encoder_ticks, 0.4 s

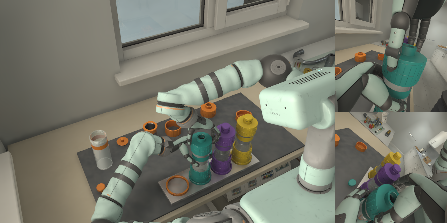R joints 133 11 -98 71 -104 144 -52, 387 62 200, 0 0 -100, -29 -96 0, 60, tips 12 1 105, 18 74 106, 3 74 105. L joints 48 53 -35 111 135 -72 35, 390 63 123, -65 -51 -56, -61 79 0, 52, tips 12 -5 105, 18 -70 105, 3 -70 105. Torso joints 220. Base. Camera -157 447 886, 68 -34 -65, -46 -89 -3
3563,2170,934,2859,860,3691,1453,60,12,1,105,18,74,106,3,74,105,2597,2654,1655,3312,3589,1226,2449,52,12,-5,105,18,-70,105,3,-70,105,220,0,0,2048

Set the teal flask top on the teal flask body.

3580,2174,932,2896,847,3653,1396,67,12,-1,105,18,77,106,3,77,106,2596,2654,1655,3313,3588,1228,2449,38,14,-20,104,17,-60,105,3,-64,104,220,0,0,2048
